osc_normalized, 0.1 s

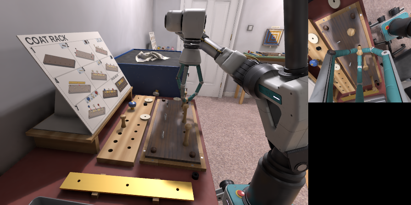R 417 -121 93, 0 0 -100, -54 84 1, 15, tips 0 -14 198, 12 8 199, -12 7 199. Base. Camera 551 505 362, 0 -91 -42, -100 -1 3

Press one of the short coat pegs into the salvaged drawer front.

[-0.002, 0.000, -0.019, 0.000, 0.000, 0.000, 0.84, 0.000, 0.000, 0.000, 0.000, 0.000, 0.000, 0.000, 0.000, 0.000, 0.000, 0.000, 0.000]
